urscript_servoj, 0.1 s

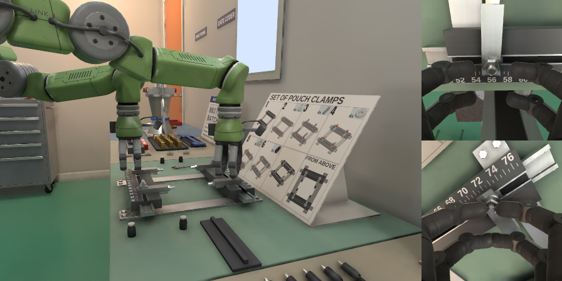R joints -14 19 53 13 32 -103 170, 600 -74 56, 0 0 -100, -56 -83 0, 7, tips 19 -11 131, 18 12 132, -18 5 129, -18 -5 129. L joints -23 -44 74 69 138 122 -112, 368 78 54, 0 0 -100, -5 -100 0, 32, tips 18 24 131, 18 -24 130, -18 -24 130, -18 24 130. Torso joints 758. Base. Camera 323 -712 273, 33 93 -18, 94 -33 1
servoj([-0.2383, 0.3326, 0.9306, 0.2343, 0.5564, -1.7974, 2.9624]) # right
rq_move(240) # right
set_thumb([0.019, -0.011, 0.131]) # right
set_index([0.018, 0.012, 0.132]) # right
set_middle([-0.018, 0.005, 0.129]) # right
set_ring([-0.018, -0.005, 0.129]) # right
servoj([-0.4014, -0.7625, 1.2828, 1.2065, 2.4011, 2.1356, -1.9530]) # left
rq_move(191) # left
set_thumb([0.018, 0.024, 0.131]) # left
set_index([0.018, -0.024, 0.130]) # left
set_middle([-0.018, -0.024, 0.130]) # left
set_ring([-0.018, 0.024, 0.130]) # left
set_torso([0.758])
set_base([0.000, 0.000, 0.0000])

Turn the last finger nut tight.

servoj([-0.2389, 0.3359, 0.9263, 0.2327, 0.5567, -1.7955, 2.9633]) # right
rq_move(241) # right
set_thumb([0.017, -0.012, 0.131]) # right
set_index([0.018, 0.013, 0.132]) # right
set_middle([-0.018, 0.006, 0.129]) # right
set_ring([-0.018, -0.006, 0.129]) # right
rq_move(190) # left
set_middle([-0.018, -0.023, 0.131]) # left
set_base([0.000, 0.000, 0.0001])
